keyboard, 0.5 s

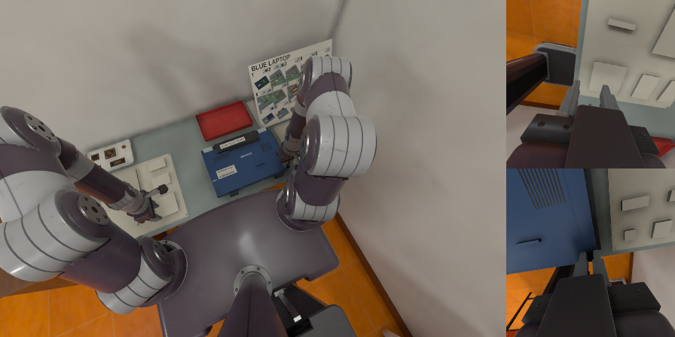R 145 788 376, 0 100 -1, 92 0 40, 12. L -366 759 155, 0 100 0, -40 0 92, 40. Base. Camera 862, 0 91 40, 100 0 0

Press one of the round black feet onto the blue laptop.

R> f6 x5
